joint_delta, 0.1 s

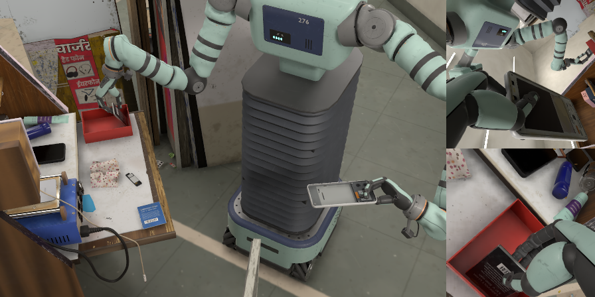R joints 29 11 44 113 57 -148 66, 419 -458 75, -18 24 -96, 70 -65 -29, 14, tips 12 26 105, 17 52 105, 3 53 106. L joints 47 75 -82 67 -20 126 -76, 446 349 131, 65 -76 8, 72 58 -37, 0, tips 37 -50 93, 17 -33 101, 4 -25 95. Torso joints 191. Camera 1336 476 1034, -64 -38 -67, -50 87 -1

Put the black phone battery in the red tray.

R504501501494499494502501t501499500i500502500m500501500 Lt486474477i497524479m500500500
